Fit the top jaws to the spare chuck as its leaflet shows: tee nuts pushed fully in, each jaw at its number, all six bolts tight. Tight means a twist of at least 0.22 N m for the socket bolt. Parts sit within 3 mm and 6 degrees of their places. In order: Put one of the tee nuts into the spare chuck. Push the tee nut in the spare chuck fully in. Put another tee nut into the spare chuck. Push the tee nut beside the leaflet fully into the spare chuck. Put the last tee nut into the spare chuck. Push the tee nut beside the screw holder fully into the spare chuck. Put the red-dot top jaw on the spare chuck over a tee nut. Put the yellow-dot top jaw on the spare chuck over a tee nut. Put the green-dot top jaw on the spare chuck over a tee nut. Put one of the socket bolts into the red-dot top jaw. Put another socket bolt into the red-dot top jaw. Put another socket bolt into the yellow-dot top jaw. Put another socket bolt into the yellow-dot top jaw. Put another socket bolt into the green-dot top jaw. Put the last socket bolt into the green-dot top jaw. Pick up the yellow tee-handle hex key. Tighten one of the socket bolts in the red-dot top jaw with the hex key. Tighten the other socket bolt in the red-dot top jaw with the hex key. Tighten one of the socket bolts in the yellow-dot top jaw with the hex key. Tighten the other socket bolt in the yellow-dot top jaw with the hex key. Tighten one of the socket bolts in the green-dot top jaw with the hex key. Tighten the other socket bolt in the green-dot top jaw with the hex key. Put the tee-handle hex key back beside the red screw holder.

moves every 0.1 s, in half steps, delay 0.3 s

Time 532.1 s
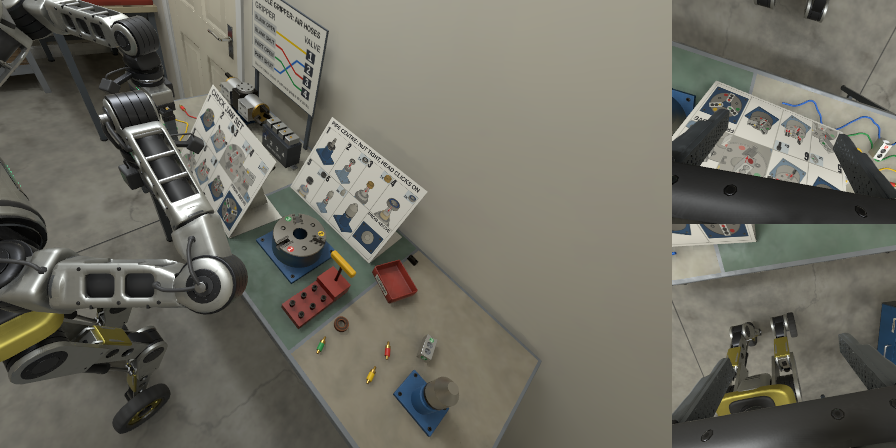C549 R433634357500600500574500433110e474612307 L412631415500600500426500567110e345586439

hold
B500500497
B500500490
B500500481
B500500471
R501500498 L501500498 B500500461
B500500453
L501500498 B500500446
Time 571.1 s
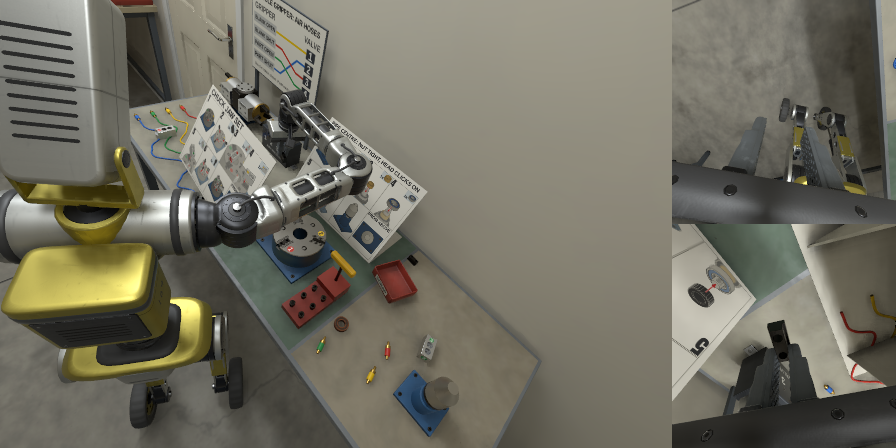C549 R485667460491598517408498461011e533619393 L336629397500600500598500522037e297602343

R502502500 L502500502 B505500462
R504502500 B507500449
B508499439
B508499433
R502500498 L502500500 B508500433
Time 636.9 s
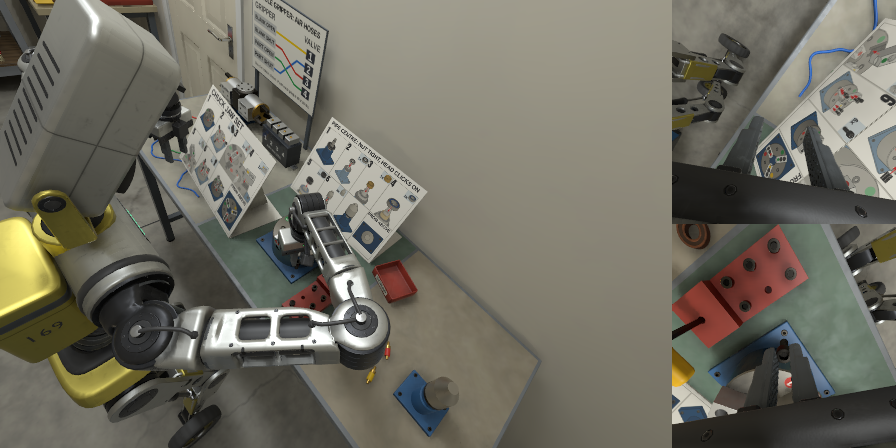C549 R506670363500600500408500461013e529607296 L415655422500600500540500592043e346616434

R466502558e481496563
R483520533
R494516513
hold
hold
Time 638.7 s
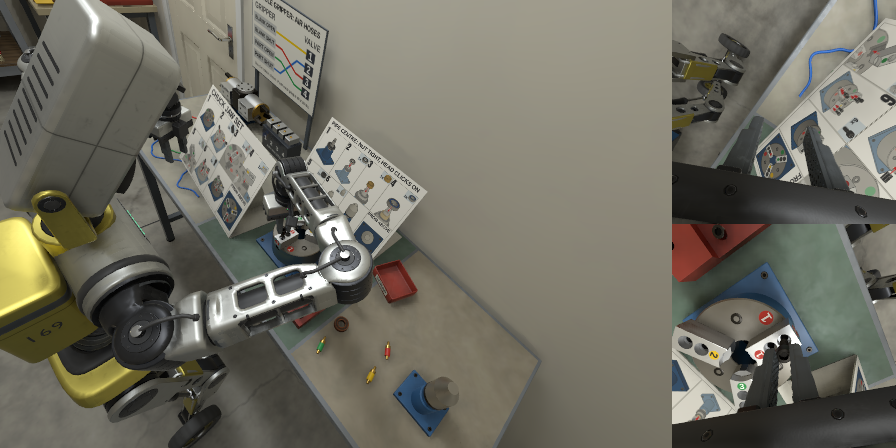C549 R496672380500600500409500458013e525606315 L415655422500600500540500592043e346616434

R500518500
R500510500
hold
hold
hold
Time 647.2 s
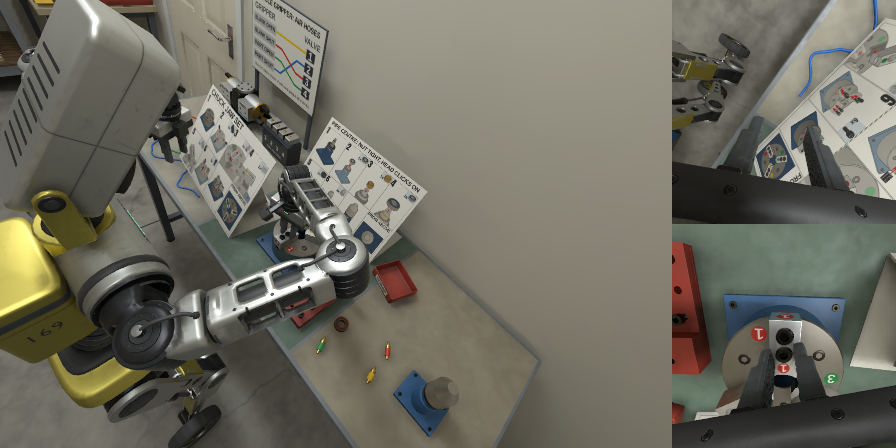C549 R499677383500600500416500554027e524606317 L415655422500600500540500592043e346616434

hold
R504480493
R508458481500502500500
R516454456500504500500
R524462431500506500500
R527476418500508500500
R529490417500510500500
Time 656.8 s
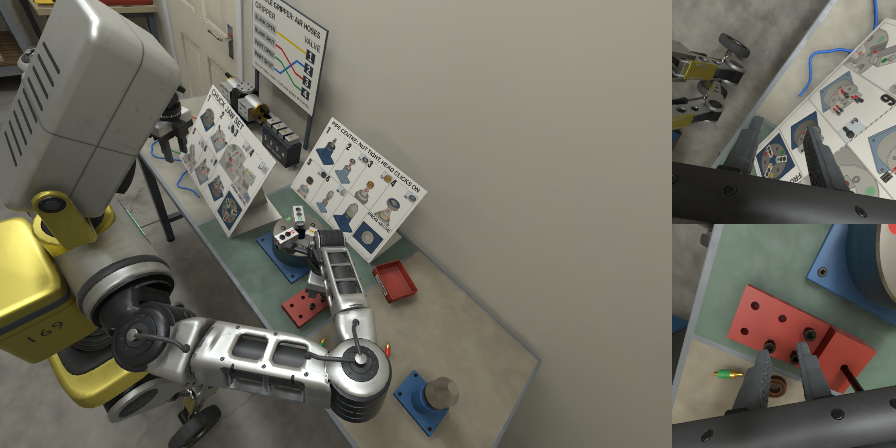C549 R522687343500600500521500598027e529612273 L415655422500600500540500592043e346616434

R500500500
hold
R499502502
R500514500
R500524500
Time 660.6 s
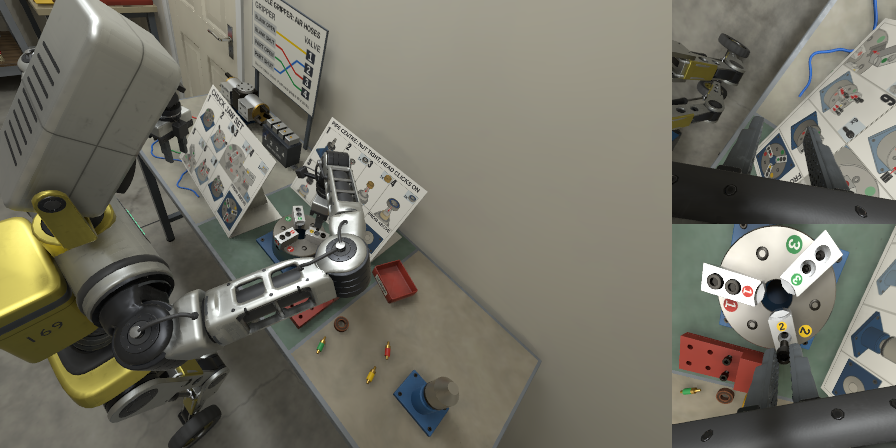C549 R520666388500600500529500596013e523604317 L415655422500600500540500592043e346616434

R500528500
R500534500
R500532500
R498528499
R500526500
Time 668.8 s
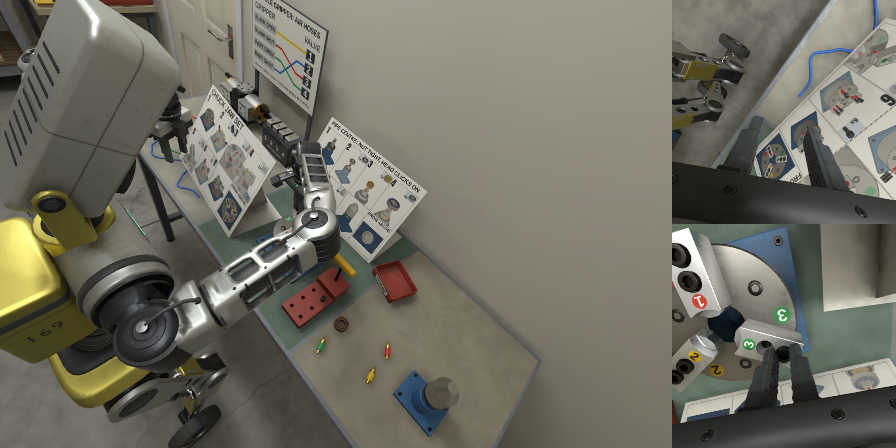C549 R505677409500600500432500574018e512613338 L415655422500600500540500592043e346616434

hold
hold
R502480488
R506460471e516468472
R514458444e531462448
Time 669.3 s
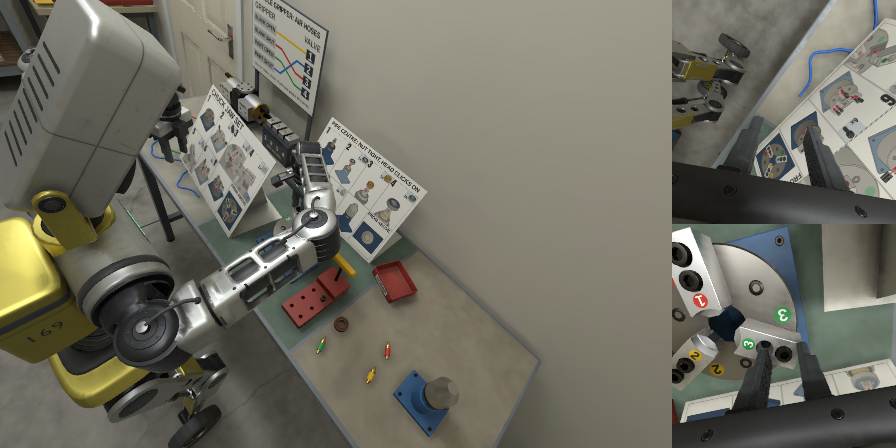C549 R505677409500600500432500573027e513613338 L415655422500600500540500592043e346616434

R522468416
R526484401
R529500398
R532516401
R533528405
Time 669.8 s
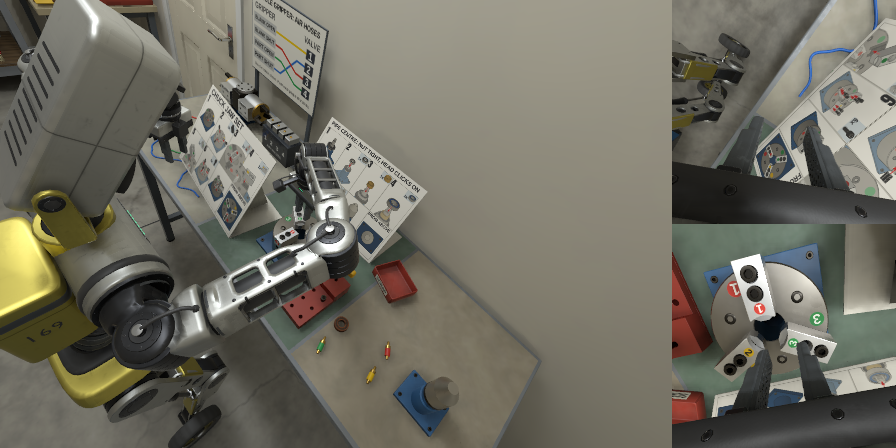C549 R510669389500600501432500573027e522605321 L415655422500600500540500592043e346616434

R534538411
R536542415
R538544422
R541546427e506518431
R541546433
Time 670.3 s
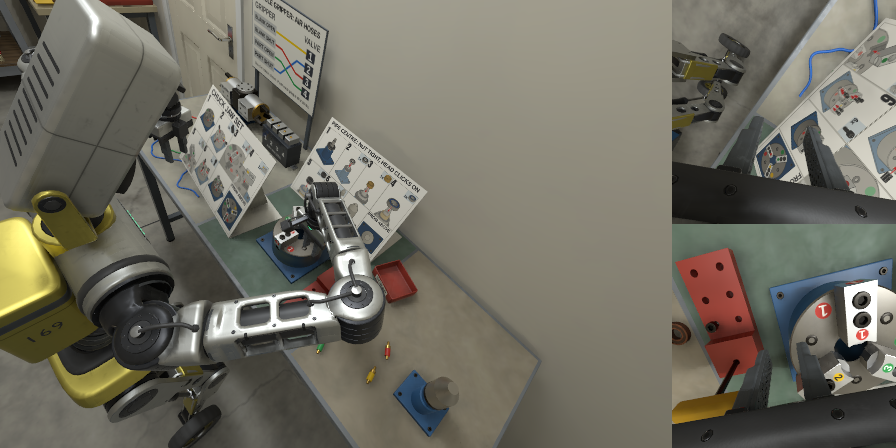C549 R518676366500600500432500573027e530609295 L415655422500600500540500592043e346616434

R541544440
R533538452
R526528467
R514514483
hold
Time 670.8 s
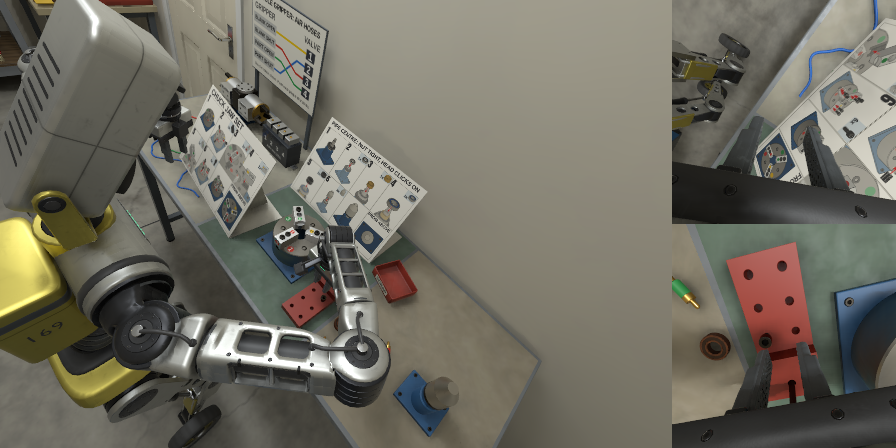C549 R530689347500600500432500573027e530615278 L415655422500600500540500592043e346616434

hold
R500500500
R500502500
R500514500
R500526500
R500528500
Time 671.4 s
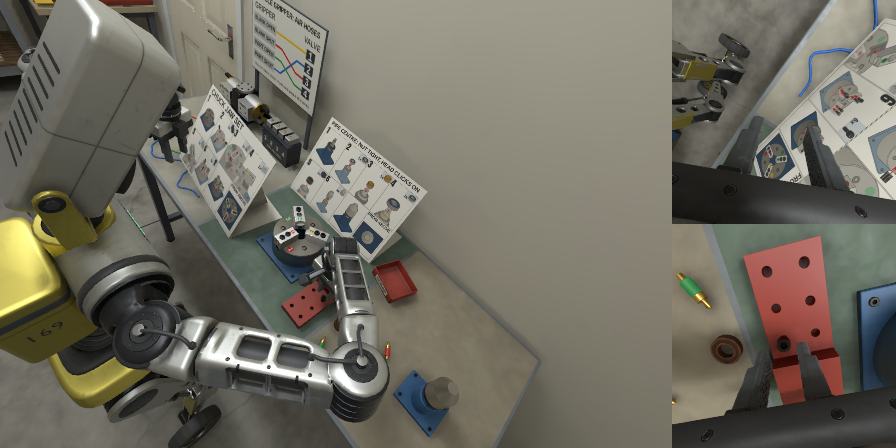C549 R531691346500600500432500573027e530616276 L415655422500600500540500592043e346616434

R500522500
R500512500
hold
hold
hold
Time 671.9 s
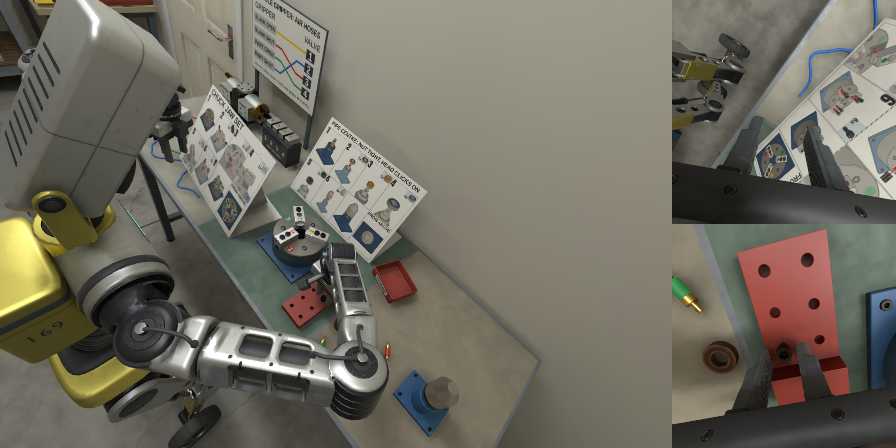C549 R531696346500600500432500573027e531618278 L415655422500600500540500592043e346616434

R500500500500500500473
hold
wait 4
R500476500
R499450502
R489430507500496500500
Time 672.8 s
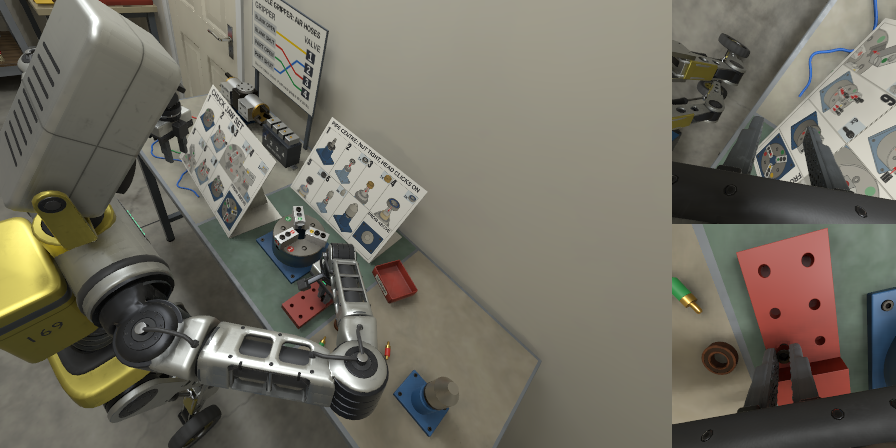C549 R531696346500600500432500573013e531618278 L415655422500600500540500592043e346616434

R481418513500490500500e496468502
R475414526500482500500e496460520
R469416542499474502500
R466426558499468502500
R465440572500464500500
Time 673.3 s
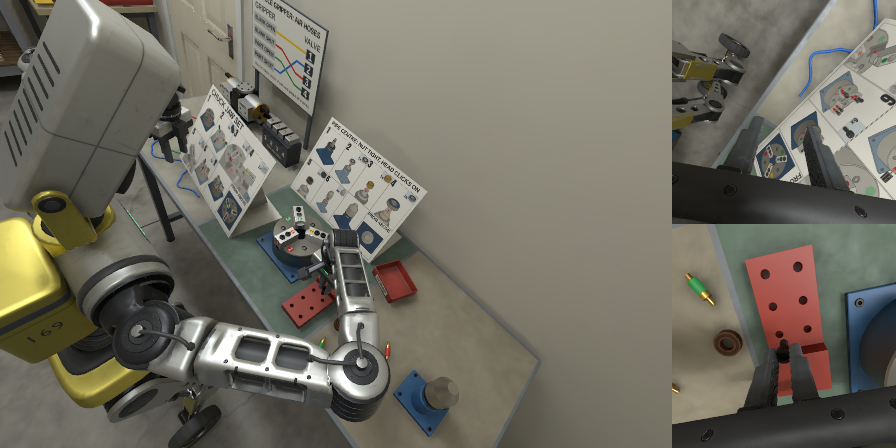C549 R527677349501600500427500568013e530611278 L415655422500600500540500592043e346616434

R464458585500458500500
R465472591500456500500
R465482594500456500500
R467484595502456501500e475490594
R467488598503456500500e468492593
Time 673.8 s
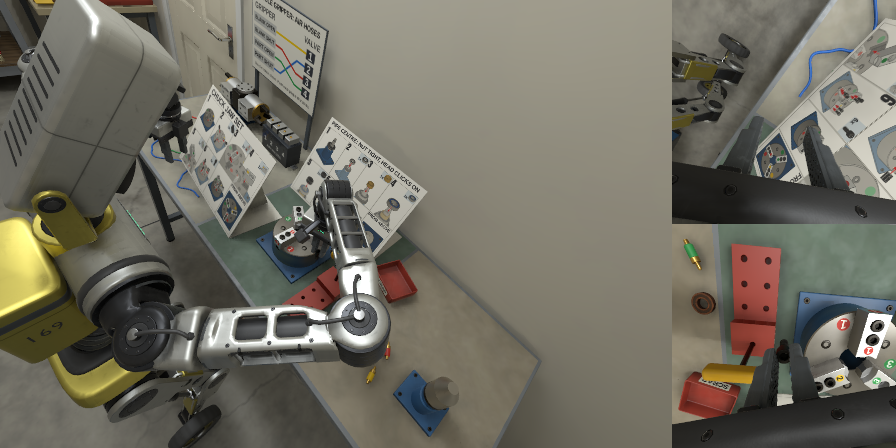C549 R518662370500600499407500537013e528604299 L415655422500600500540500592043e346616434

R467492595503456500500
R469506592501462498500
R474520583501470498500
R483532554500480500500
R494534526502490501500
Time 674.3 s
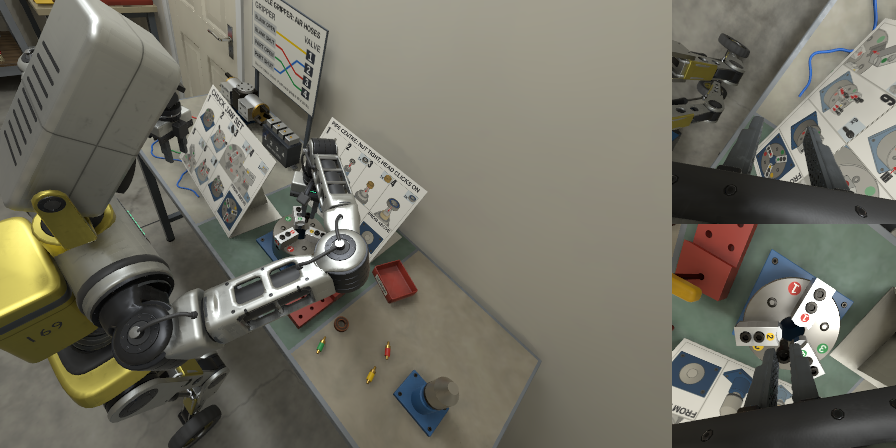C549 R509659394500600500400500500013e519604325 L415655422500600500540500592043e346616434

R501522508
R502508501501500498500
hold
hold
R501514498
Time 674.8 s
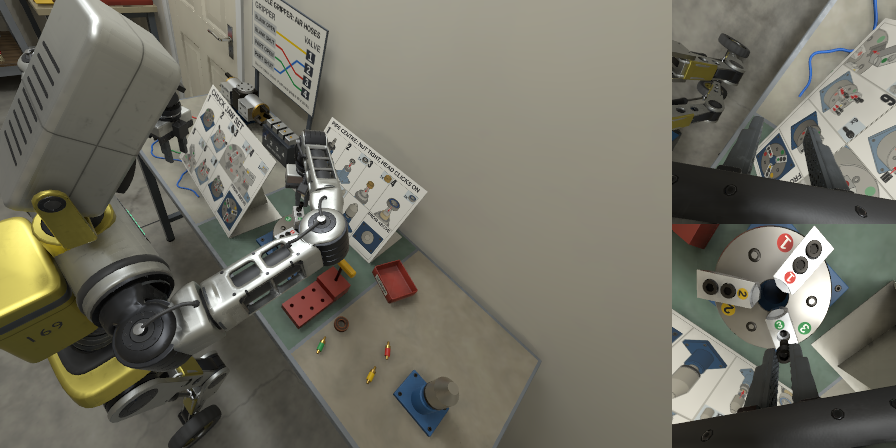C549 R506666404500600500401500486013e515608333 L415655422500600500540500592043e346616434

R501528498
R500532497
R500530500
R500530500
R500526500
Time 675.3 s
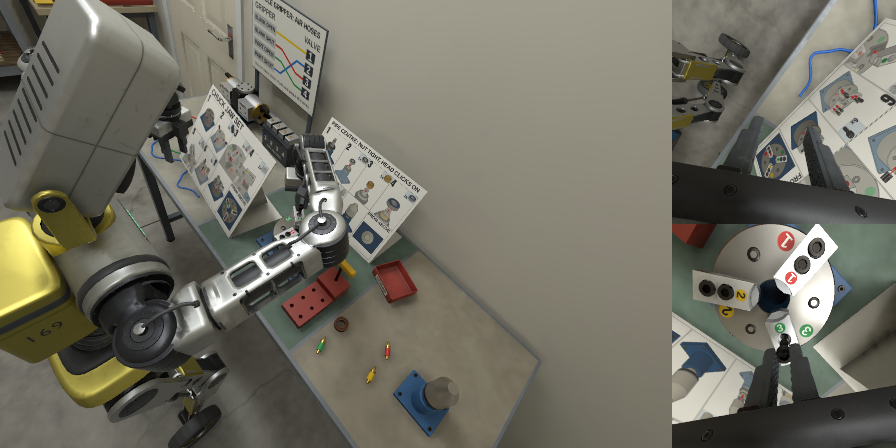C549 R506671404500600500401500487013e516610333 L415655422500600500540500592043e346616434

R500518500
R500510500
R499504502
R499502502
hold
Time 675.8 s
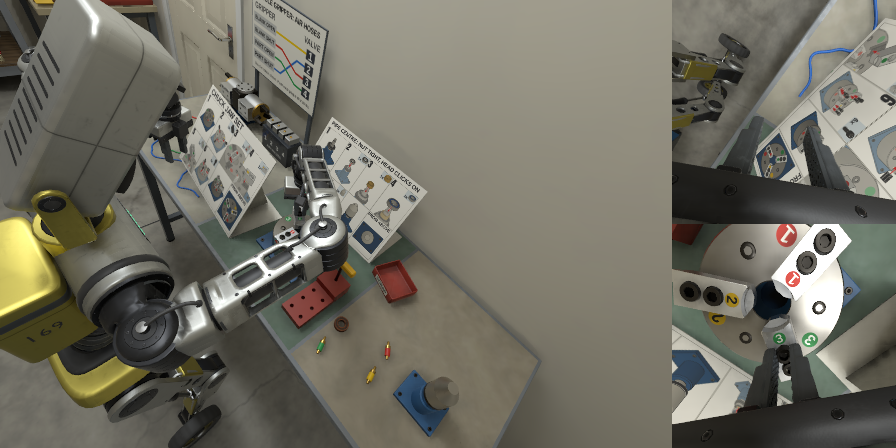C549 R506677404500600500401500487013e516613333 L415655422500600500540500592043e346616434

hold
R500500500500500500514
hold
hold
hold
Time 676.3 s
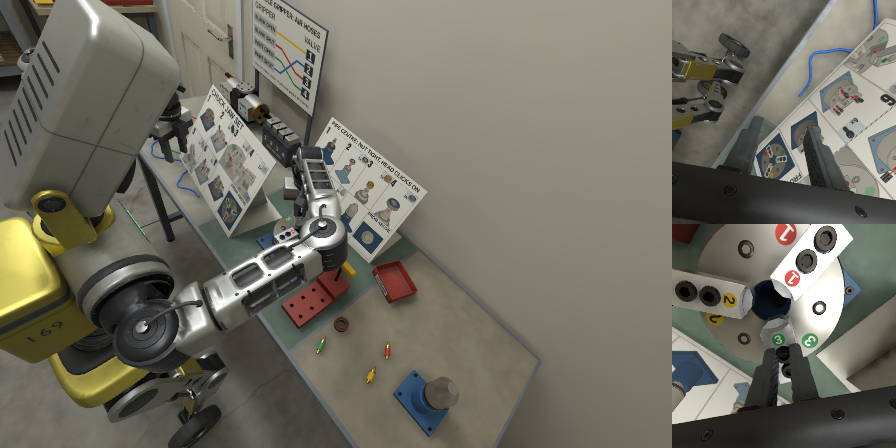C549 R506677404500600500401500487026e516613333 L415655422500600500540500592043e346616434

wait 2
R505480491500498500513
R514460480500492500500
R528454458500482500500
R542460438500472500500
R551466428499470502500
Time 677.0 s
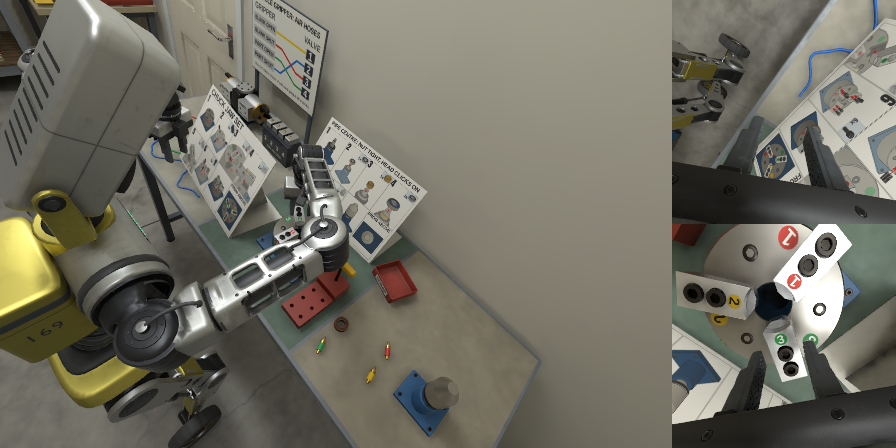C549 R507673402500600500401500484040e518611331 L415655422500600500540500592043e346616434

R552470426499470502500
R552476429500470500500
R554482430500470500500e521492429
R555492432499472502500
R553498435499474502500
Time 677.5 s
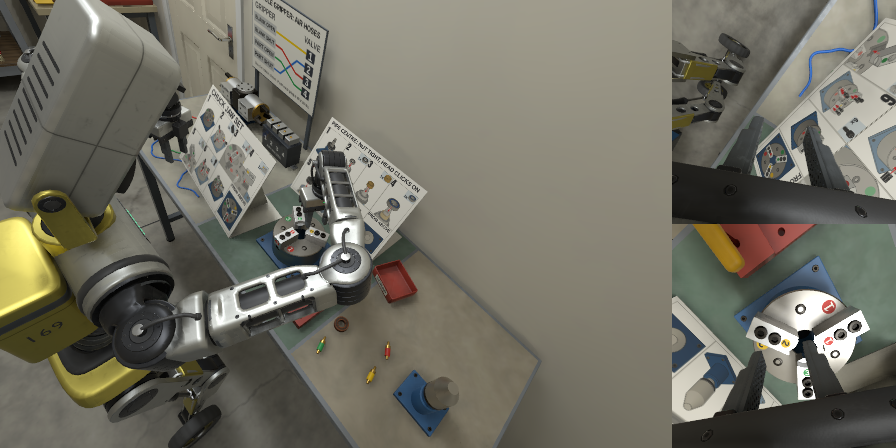C549 R521664383500600501410500457040e526607311 L415655422500600500540500592043e346616434

R553504438498476499500
R552508442498478499500
R542508454500482500500
R530508468500488500500
R514504483
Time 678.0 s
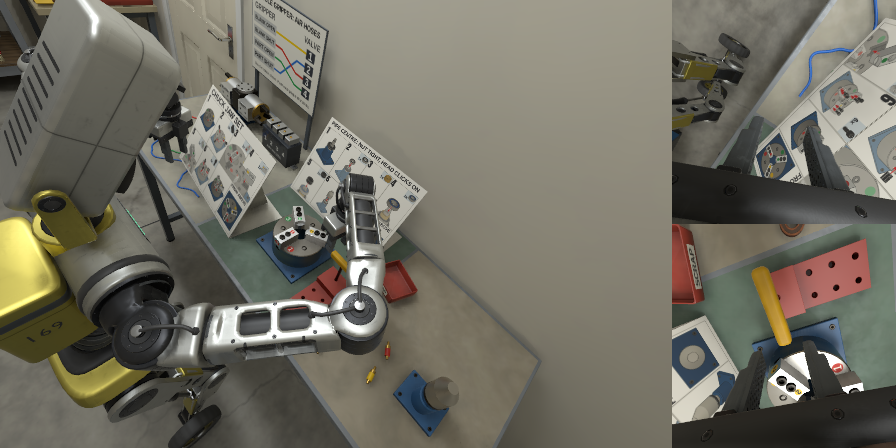C549 R535663365500600500423500436040e530609293 L415655422500600500540500592043e346616434

hold
R500500500
hold
R502504501
R500520500500498500500
R500540500
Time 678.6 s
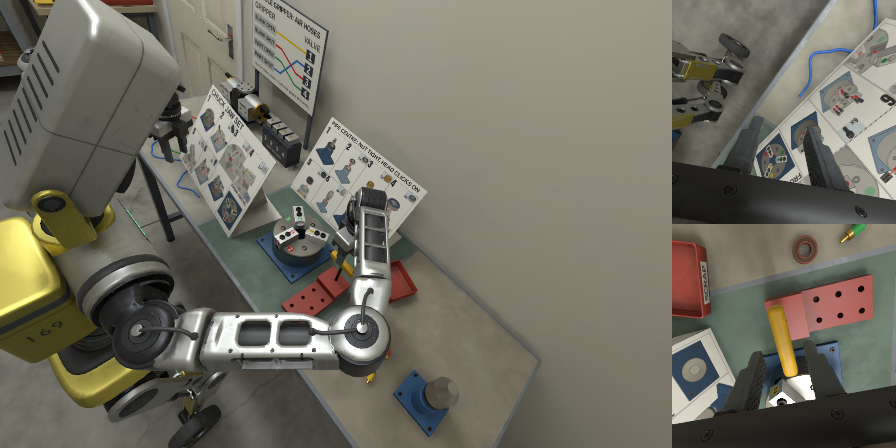C549 R539664361500600500426500432040e531610289 L415655422500600500540500592043e346616434

R500548500
R500548500
R499544502
R500536500e500504506
R500520500e500502503
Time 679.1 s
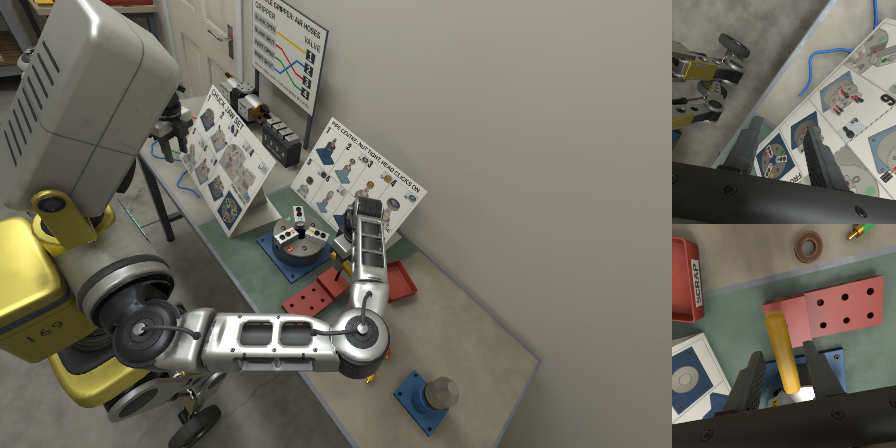C549 R539674361500600500427500432040e531614289 L415655422500600500540500592043e346616434

Re500500500
R500502500
R500500500
R500500500500500500460
hold
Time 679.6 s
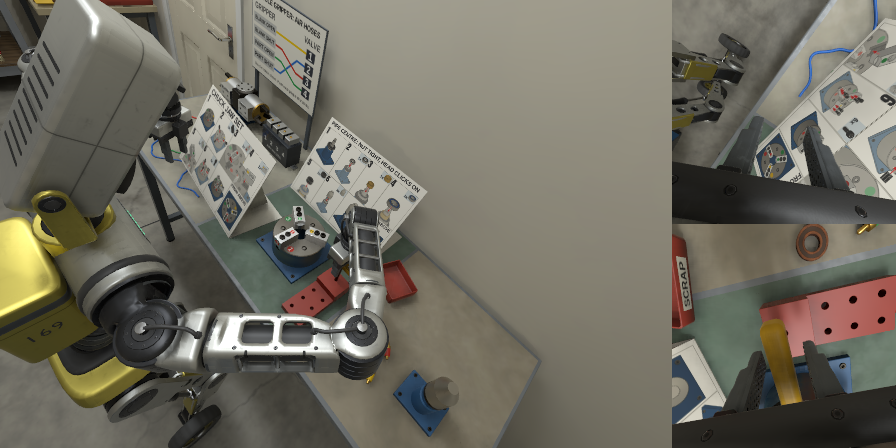C549 R539679361500600500427500432040e531615289 L415655422500600500540500592043e346616434

hold
hold
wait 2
R500476500
R500450500
R503436500500498500500
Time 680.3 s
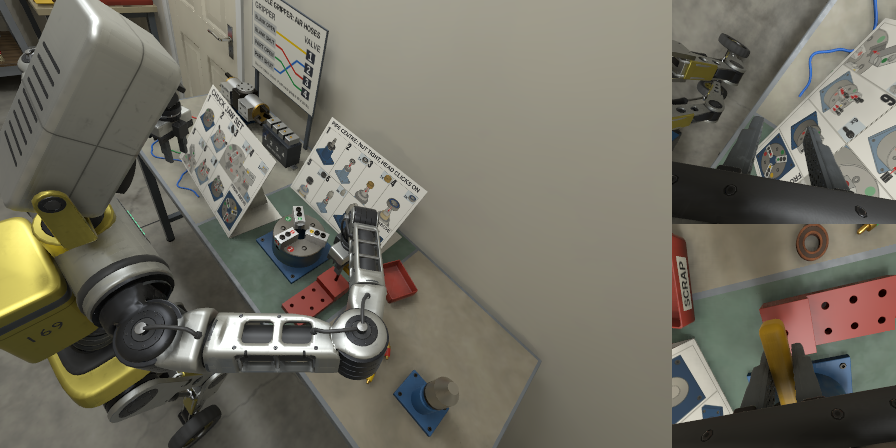C549 R539679361500600500427500432017e531615289 L415655422500600500540500592043e346616434

R509430502500494500500
R520420507498476499500
R525414514498454499500
R502420525500428500500
R467432532500406500500
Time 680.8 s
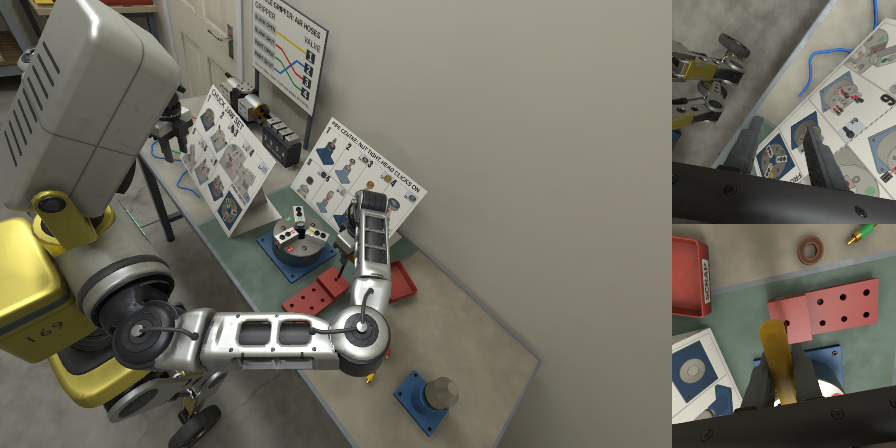C549 R542662361500600500433500426017e530609290 L415655422500600500540500592043e346616434

R436452535500398500500e490476533
R418472535500400500500e490478533
R413486531500404500500
R416494528500408500500
R421502525500414500500
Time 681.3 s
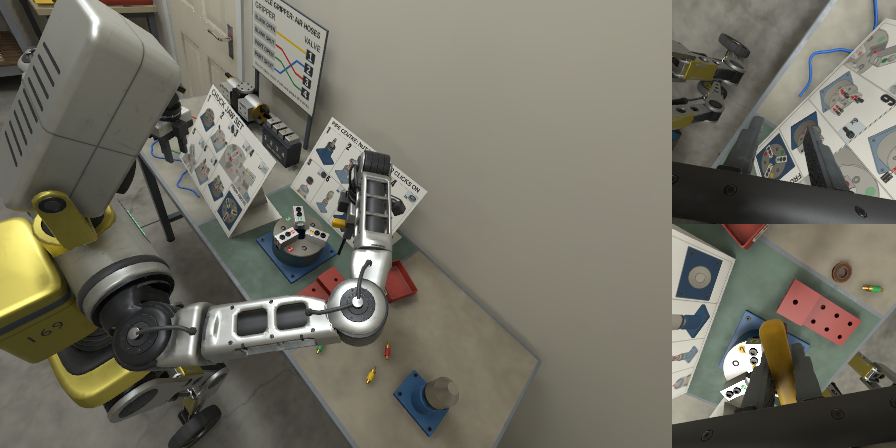C549 R529645371500600500521500402017e528603299 L415655422500600500540500592043e346616434

R428506523499420502500
R435508518499426502500
R437512515500432500500
R440514515500434500500
R443514515500436500500e491502529
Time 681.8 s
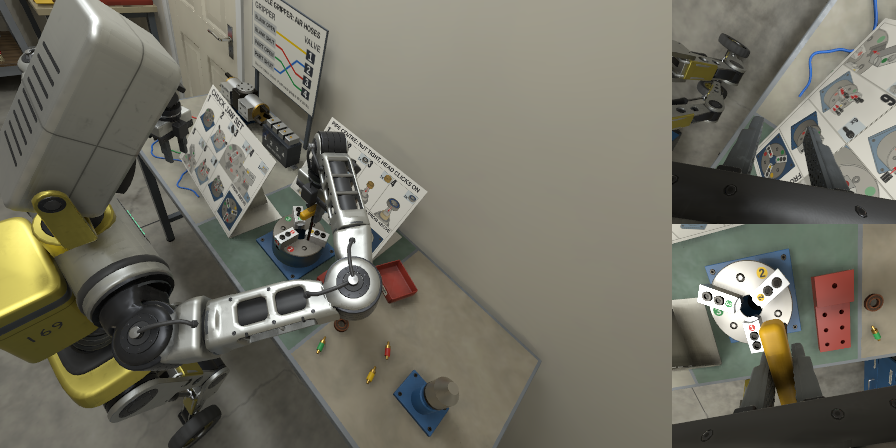C549 R510646377500600500580500440017e526603308 L415655422500600500540500592043e346616434

R454514511500448500500e493502520
R471514507502464501500e497506513
R485510503500482503500
hold
hold
